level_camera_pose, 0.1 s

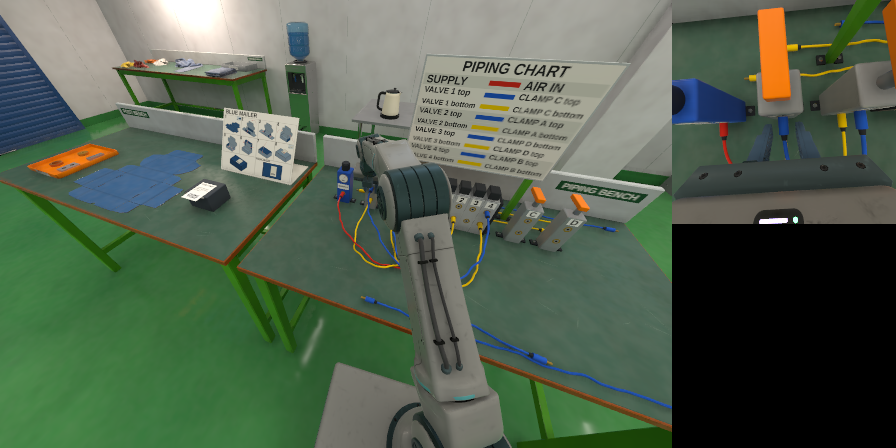R 134 491 718, 15 91 39, 93 0 -36, 32. Base. Camera 607, 0 69 73, 100 0 0
R534623429515591539593500464032 B500500500

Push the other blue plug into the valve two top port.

R533616424516590539592500462032
